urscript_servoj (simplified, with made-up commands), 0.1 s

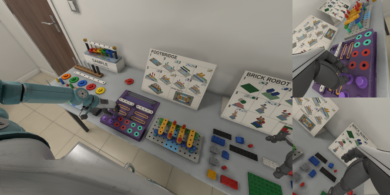R joints 89 80 -103 140 -139 64 -108, 383 -294 254, 0 0 -100, 100 0 0, 96, tips 15 -12 123, 21 106 124, 4 106 125. L joints 39 77 -80 95 129 -16 -74, 369 373 61, 5 -5 -100, -70 71 -8, 6, tips 15 -36 123, 24 -54 125, 6 -60 126. Torso joints 398. Base. Camera 110 33 670, 58 28 -77, 43 -90 0
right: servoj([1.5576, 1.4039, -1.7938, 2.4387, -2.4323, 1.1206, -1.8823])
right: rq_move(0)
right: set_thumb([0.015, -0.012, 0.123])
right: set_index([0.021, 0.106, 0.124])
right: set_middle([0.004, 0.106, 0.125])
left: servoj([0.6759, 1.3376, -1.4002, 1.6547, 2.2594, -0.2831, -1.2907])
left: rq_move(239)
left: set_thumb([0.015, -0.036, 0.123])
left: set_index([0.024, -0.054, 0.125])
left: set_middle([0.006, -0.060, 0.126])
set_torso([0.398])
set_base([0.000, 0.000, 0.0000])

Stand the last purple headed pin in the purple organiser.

left: servoj([0.6505, 1.3255, -1.3829, 1.6374, 2.2807, -0.2808, -1.3217])
left: rq_move(255)
left: set_thumb([0.018, -0.054, 0.116])
left: set_index([0.022, -0.045, 0.122])
left: set_middle([0.006, -0.046, 0.119])
